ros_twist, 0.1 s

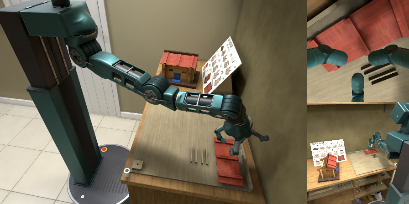R 705 -156 95, 0 0 -100, -87 -49 0, 32, tips 0 -25 137, 21 12 137, -21 12 137. Base. Camera 481 -676 704, -13 77 -62, 99 17 0

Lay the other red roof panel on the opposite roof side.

twist: {linear: {x: 0.005, y: 0.001, z: -0.046}, angular: {x: 0.00, y: 0.00, z: 0.00}}
gripper: {position: 0.032}
thumb: {thumb_x: 0.000, thumb_y: 0.000, thumb_z: 0.000}
index: {index_x: 0.000, index_y: 0.000, index_z: 0.000}
middle: {middle_x: 0.000, middle_y: 0.000, middle_z: 0.000}
cmd_vel: {linear: {x: 0.000, y: 0.000}, angular: {z: 0.00}}
